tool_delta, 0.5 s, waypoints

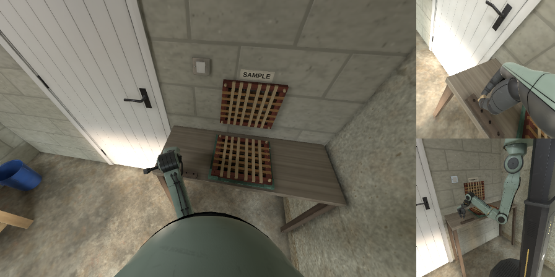R -190 719 435, 0 100 2, -20 -2 98, 0, tips 19 42 148, 22 69 150, 8 53 80, -14 50 72. Base. Head 1 49. Camera 796, 0 76 66, 100 0 0

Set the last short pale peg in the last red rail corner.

R392469473501500522500t501512496i502488496m500501496r500502496 B500500500 E500501
